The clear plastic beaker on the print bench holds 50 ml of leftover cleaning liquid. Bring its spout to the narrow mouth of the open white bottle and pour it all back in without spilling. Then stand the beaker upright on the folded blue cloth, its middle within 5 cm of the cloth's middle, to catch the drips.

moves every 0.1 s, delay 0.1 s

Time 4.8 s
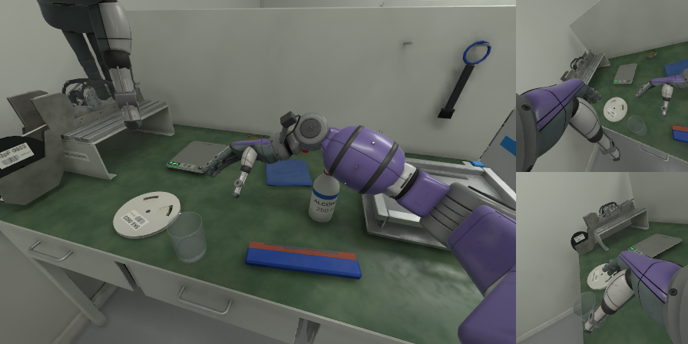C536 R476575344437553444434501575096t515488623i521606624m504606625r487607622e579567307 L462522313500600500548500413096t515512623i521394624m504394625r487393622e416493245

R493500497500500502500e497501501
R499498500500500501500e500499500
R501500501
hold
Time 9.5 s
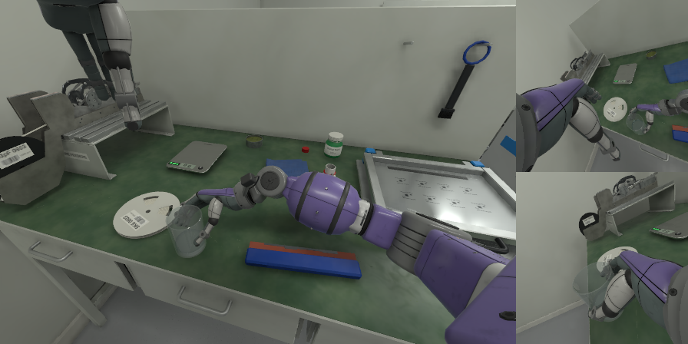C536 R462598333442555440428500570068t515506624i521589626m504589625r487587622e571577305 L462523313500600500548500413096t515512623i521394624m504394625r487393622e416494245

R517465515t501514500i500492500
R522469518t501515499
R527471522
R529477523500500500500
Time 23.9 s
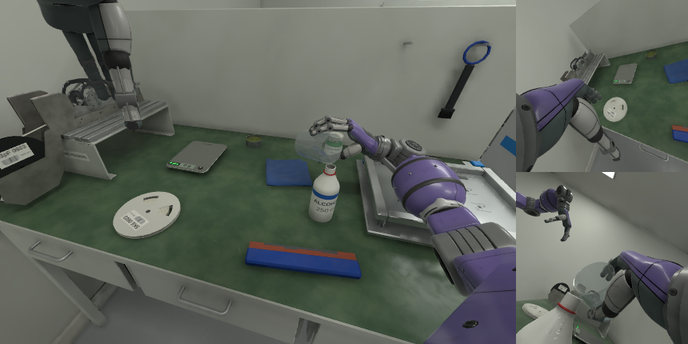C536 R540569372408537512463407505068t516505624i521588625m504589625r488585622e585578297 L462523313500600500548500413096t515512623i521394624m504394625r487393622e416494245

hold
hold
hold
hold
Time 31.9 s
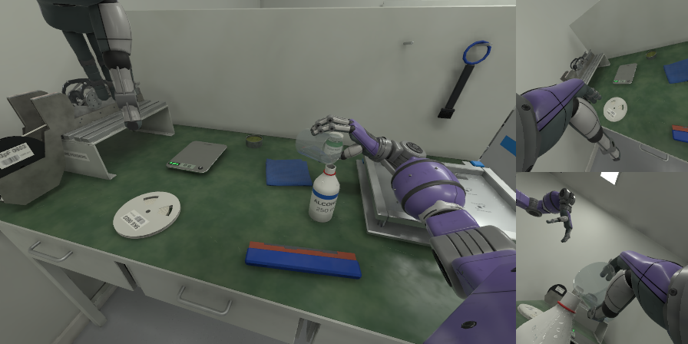C536 R540568372407535514465406501068t516505624i521588625m504589625r488585622e584579297 L462523313500600500548500413096t515512623i521394624m504394625r487393622e416494246

hold
hold
hold
hold
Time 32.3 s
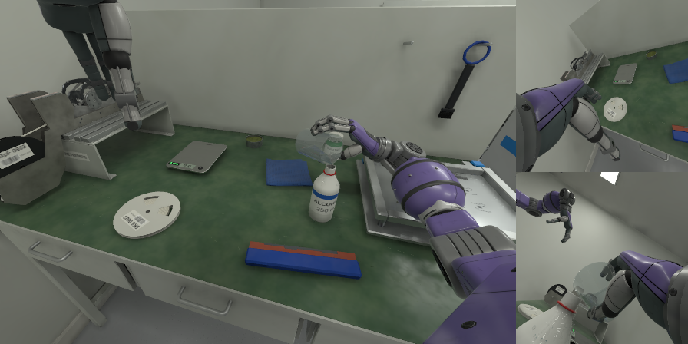C536 R540568372407535514465406501068t516505624i521588625m504589625r488585622e584579297 L462523313500600500548500413096t515512623i521394624m504394625r487393622e416494245

hold
R500500500501500501500
R500500500502500501500
hold
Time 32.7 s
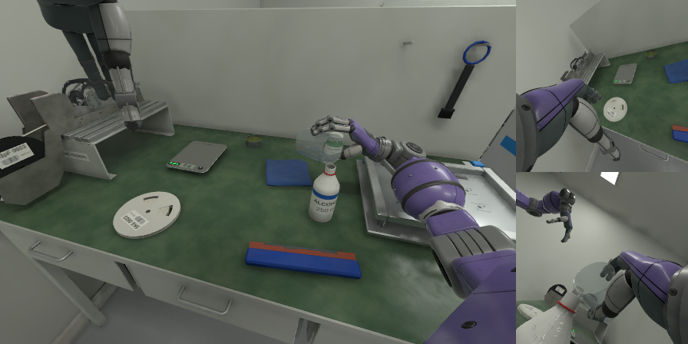C536 R540568372407534515466406500068t516505624i521588625m504589625r488585622e584579297 L462523313500600500548500413096t515512623i521394624m504394625r487393622e416494245

R500499500
hold
hold
hold
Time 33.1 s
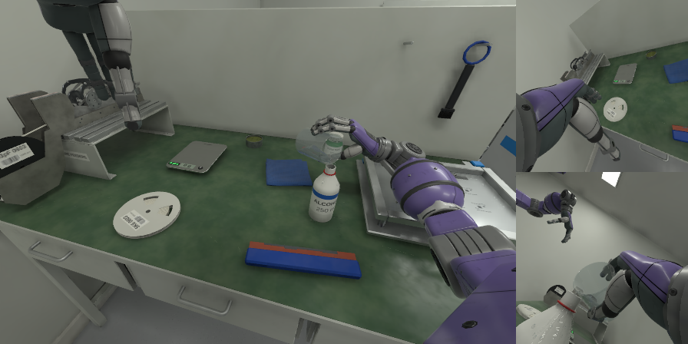C536 R540568372407533515466406500068t516505624i521588625m504589625r488585622e584579297 L462523313500600500548500413096t515512623i521394624m504394625r487393622e416494245

hold
hold
hold
hold
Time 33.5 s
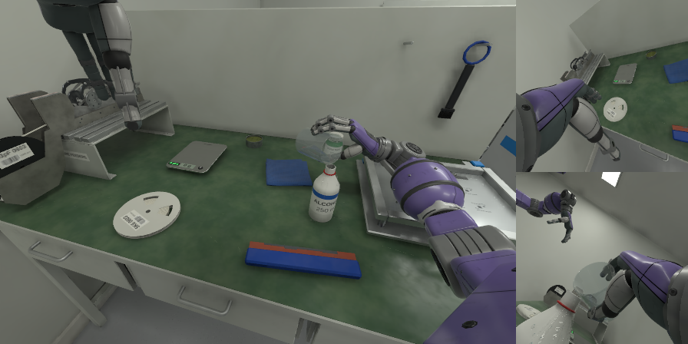C536 R540568372407533515466406500068t516505624i521588625m504589625r488585622e584579297 L462523313500600500548500413096t515512623i521394624m504394625r487393622e416494245

hold
hold
hold
R500500499501500501500
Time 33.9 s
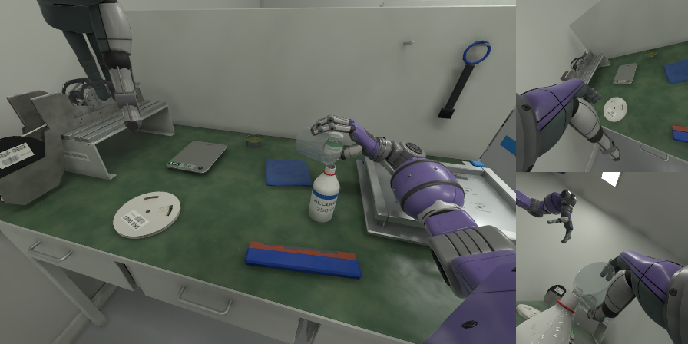C536 R540568372407533515466406500068t516505624i521588625m504589625r488585622e584579297 L462523313500600500548500413096t515512623i521394624m504394625r487393622e416494245

R500499499502500502500
R500499499502500501500
hold
hold
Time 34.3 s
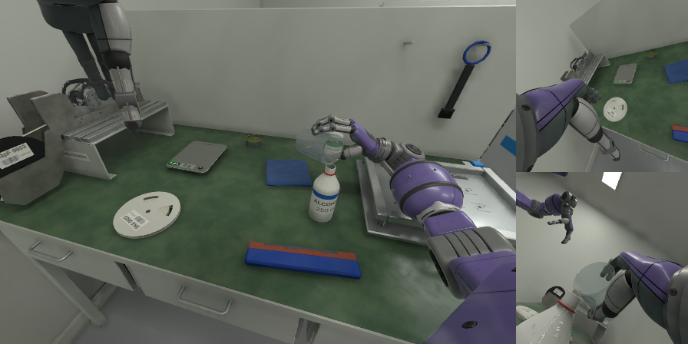C536 R540568372407532516467405498068t516505624i521588625m504589625r488585622e583579297 L462523313500600500548500413096t515512623i521394624m504394625r487393622e416494245

hold
hold
hold
hold
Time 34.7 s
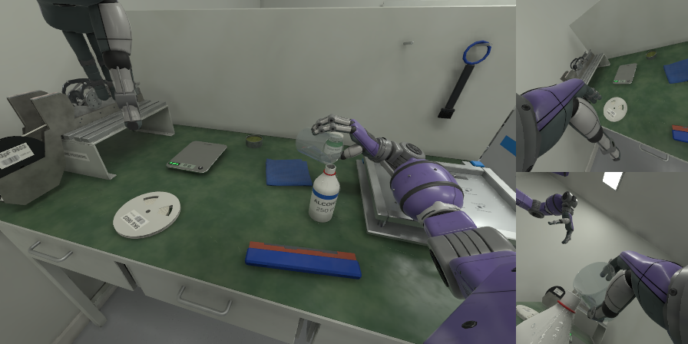C536 R540568372407532516467406498068t516505624i521588625m504589625r488585622e583579297 L462523313500600500548500413096t515512623i521394624m504394625r487393622e416494245

hold
hold
hold
hold
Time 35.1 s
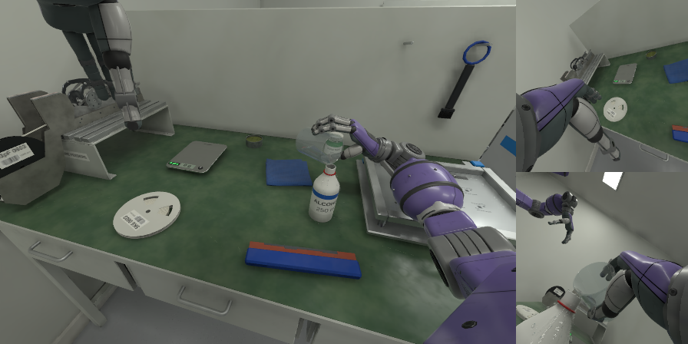C536 R540568372407532516467406498068t516505624i521588625m504589625r488585622e583579297 L462523313500600500548500413096t515512623i521394624m504394625r487393622e416494245

hold
R500500500501500501500
R501500500502500501500
R501499500502500501500
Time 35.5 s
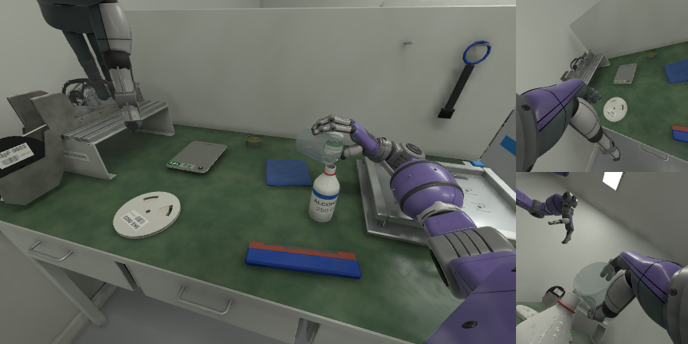C536 R541568372406531516468405496068t516505624i521588625m504589625r488585622e583579297 L462523313500600500548500413096t515512623i521394624m504394625r487393622e416494245

R500499500
hold
hold
hold
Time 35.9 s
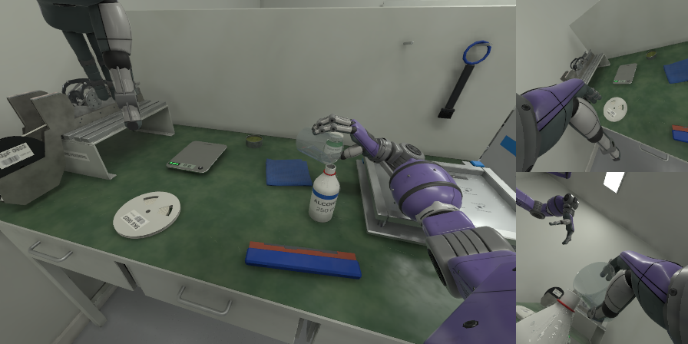C536 R541567372406530517469405496068t516505624i521588625m504589625r488585622e583580297 L462523313500600500548500413096t515512623i521394624m504394625r487393622e416494245

hold
hold
hold
hold
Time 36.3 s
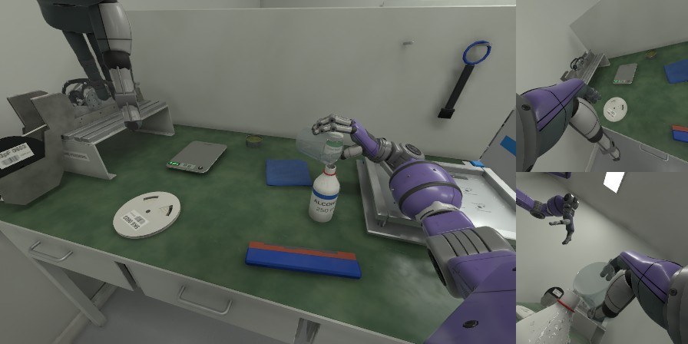C536 R541567372406530517469405496068t516505624i521588625m504589625r488585622e583579297 L462523313500600500548500413096t515512623i521394624m504394625r487393622e416494245

hold
hold
hold
hold
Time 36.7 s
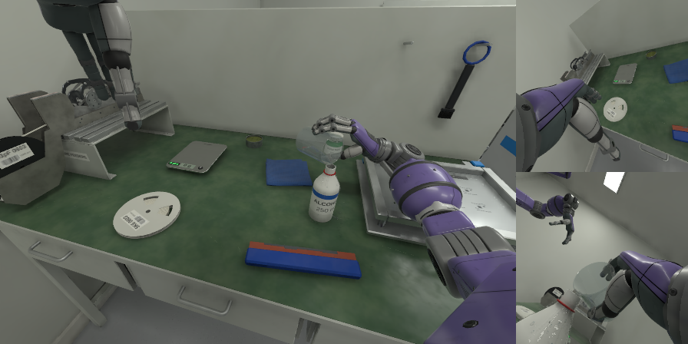C536 R541567372406530517469405496068t516505624i521588625m504589625r488585622e583579297 L462523313500600500548500413096t515512623i521394624m504394625r487393622e416494245

hold
hold
hold
hold
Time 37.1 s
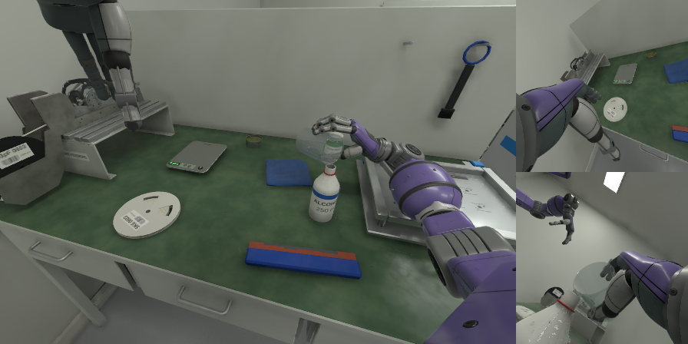C536 R541567372406530517469405496068t516505624i521588625m504589625r488585622e583579297 L462523313500600500548500413096t515512623i521394624m504394625r487393622e416494245

hold
hold
hold
hold
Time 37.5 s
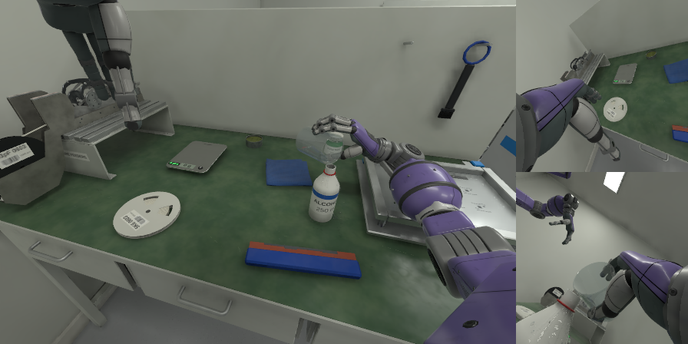C536 R541567372406530517469405496068t516505624i521588625m504589625r488585622e583579297 L462523313500600500548500413096t515512623i521394624m504394625r487393622e416494245

hold
hold
hold
hold
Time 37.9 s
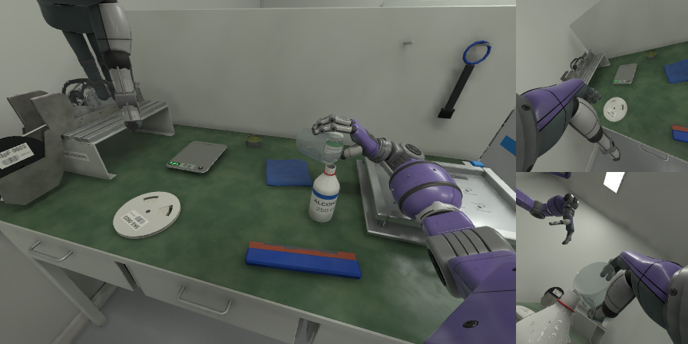C536 R541567372406530517469405496068t516505624i521588625m504589625r488585622e583579297 L462523313500600500548500413096t515512623i521394624m504394625r487393622e416494245

hold
hold
hold
hold
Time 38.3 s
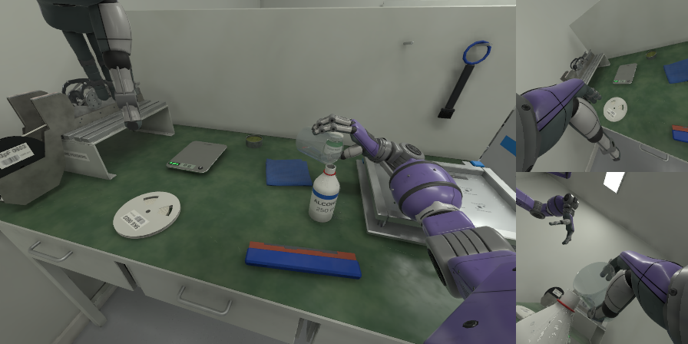C536 R541567372406530517469405496068t516505624i521588625m504589625r488585622e583579297 L462523313500600500548500413096t515512623i521394624m504394625r487393622e416494245

hold
hold
R501499499501501501500
R501499498502502501500
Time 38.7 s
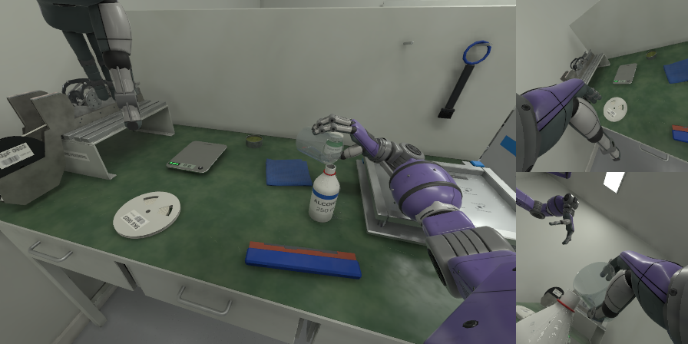C536 R541567372406530517469405495068t516505624i521588625m504589625r488585622e583580297 L462523313500600500548500413096t515512623i521394624m504394625r487393622e416494245

hold
hold
hold
hold
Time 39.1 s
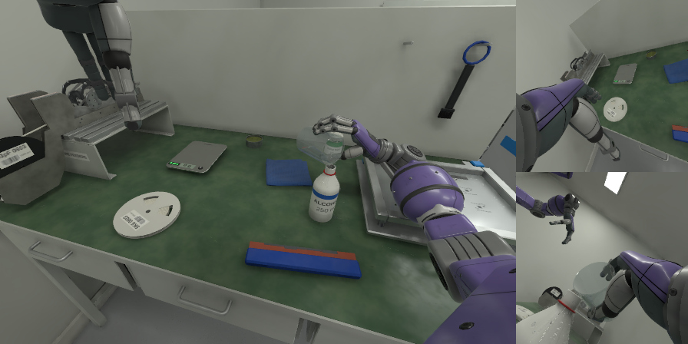C536 R541567371406529519469405494068t516505624i521588625m504589625r488585622e583581296 L462523313500600500548500413096t515512623i521394624m504394625r487393622e416494246

hold
hold
hold
hold
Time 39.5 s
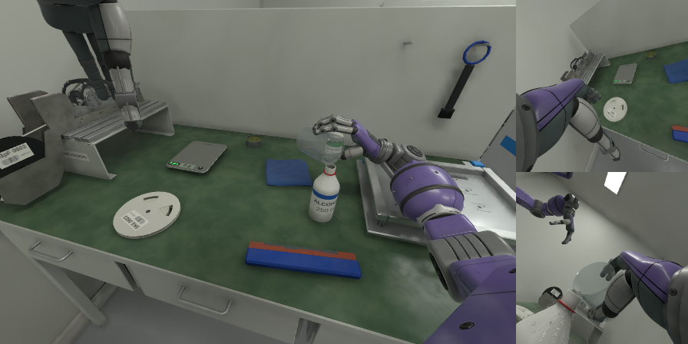C536 R541567371406529519469405494068t516505624i521588625m504589625r488585622e583581296 L462523313500600500548500413096t515512623i521394624m504394625r487393622e416494246

hold
R500500500501500500500
R500499500502500501500
R500499499503500502500
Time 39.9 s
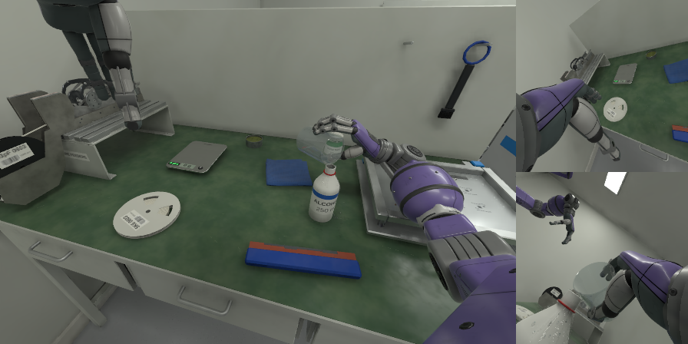C536 R541567371406529519469405494068t516505624i521588625m504589625r488585622e583581296 L462523313500600500548500413096t515512623i521394624m504394625r487393622e416494245

hold
hold
hold
hold
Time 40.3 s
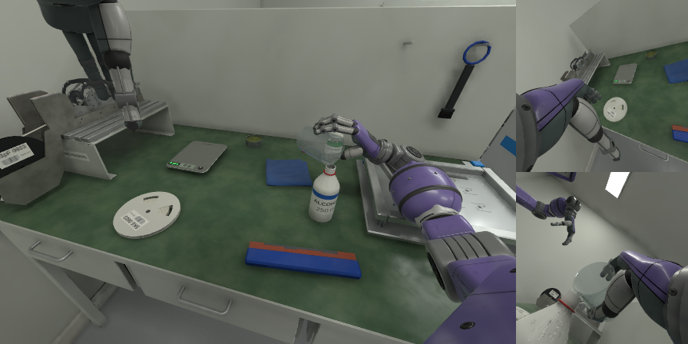C536 R541567371406527520471405492068t516505624i521588625m504589625r488585622e583581296 L462523313500600500548500413096t515512623i521394624m504394625r487393622e416494245

hold
hold
hold
hold
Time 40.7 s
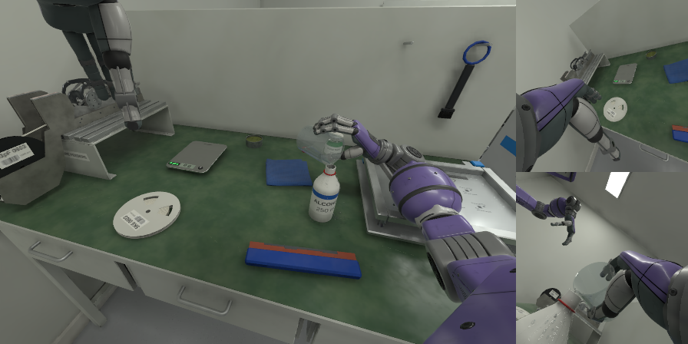C536 R541567371406527520471405492068t516505624i521588625m504589625r488585622e583581296 L462523313500600500548500413096t515512623i521394624m504394625r487393622e416494245

hold
hold
R501499500501500501500
R501499499502500501500
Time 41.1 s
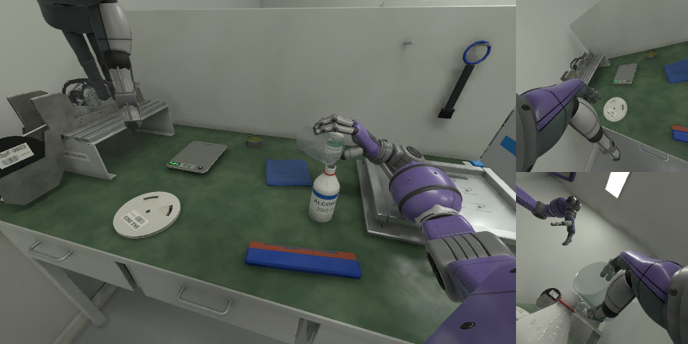C536 R541567371406527520471405491068t516505624i521588625m504589625r488585622e582581296 L462523313500600500548500413096t515512623i521394624m504394625r487393622e416494245

R500499499502500501500
R500500500
hold
hold
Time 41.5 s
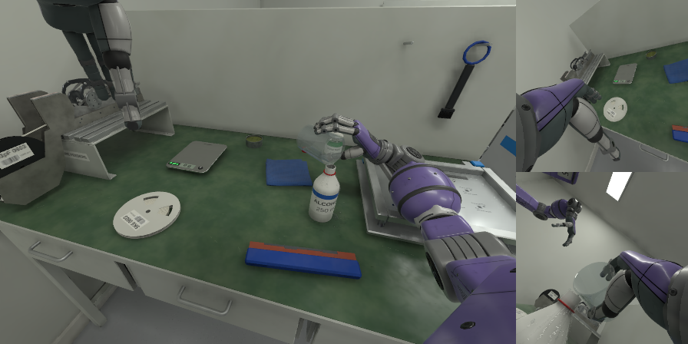C536 R541567371405525520472405489068t516505624i521588625m504589625r488585622e582581296 L462523313500600500548500413096t515512623i521394624m504394625r487393622e416494246

R500500500501500500500
R500499499502500501500
R500499499502500501500
R500500499502500501500
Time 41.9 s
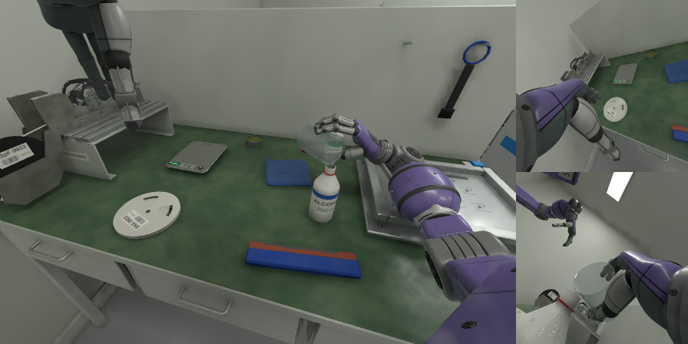C536 R541566371405524521473405488068t516505624i521588625m504589625r488585622e582581296 L462523313500600500548500413096t515512623i521394624m504394625r487393622e416494246

R501500499502500501500
R501499499502500502500
R501499499503500502500
R500499499503500502500
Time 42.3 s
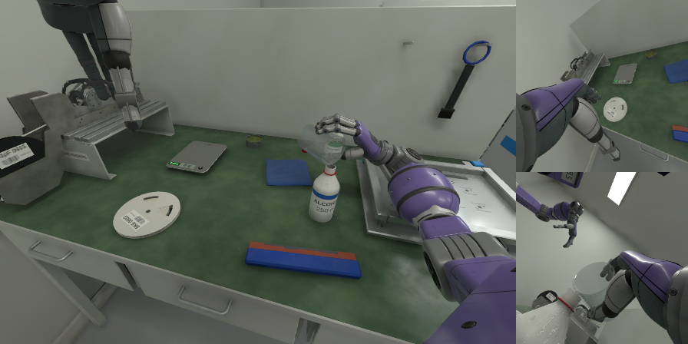C536 R541566370405521522475404484068t516505624i521588625m504589625r488585622e581582297 L462523313500600500548500413096t515512623i521394624m504394625r487393622e416494245

R500499499503500502500
R501499499503500502500
R501499499504500502500
R501499498504499502500
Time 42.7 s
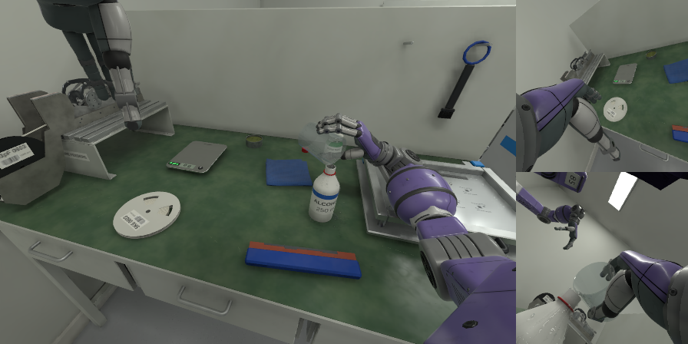C536 R542566370404518522477405481068t516505624i521588625m504589625r488585622e580582297 L462523313500600500548500413096t515512623i521394624m504394625r487393622e416494245

R500499498504499502500
R501499498504500502500
R501499499504500502500
R501499499504500502500
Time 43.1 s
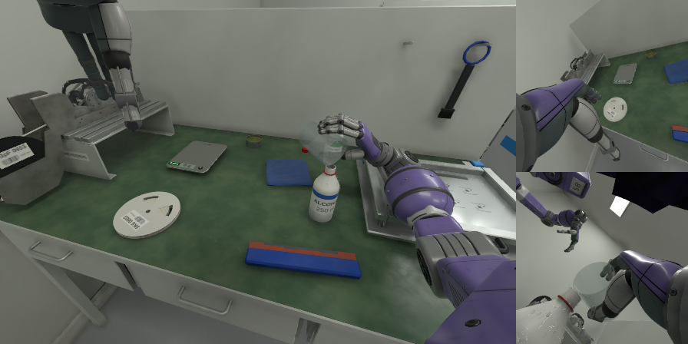C536 R542565369404514523480405475068t516505624i521588625m504589625r488585622e579582298 L462523313500600500548500413096t515512623i521394624m504394625r487393622e416494245

R500499499503500502500
R501499498503500502500
hold
R500499499502500501500
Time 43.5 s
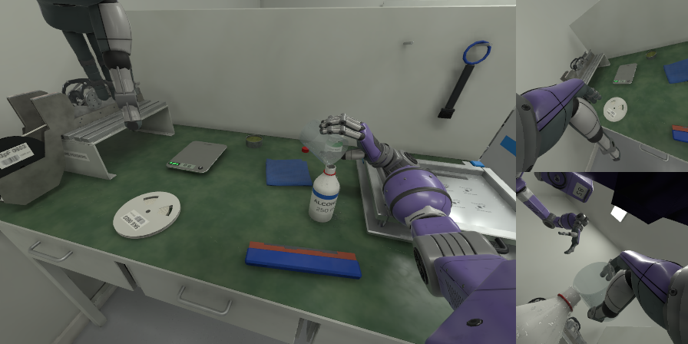C536 R542564369403510523483406470068t516505624i521588625m504589625r488585622e578582298 L462523313500600500548500413096t515512623i521394624m504394625r487393622e416494245

R500500500
R500500500
hold
hold
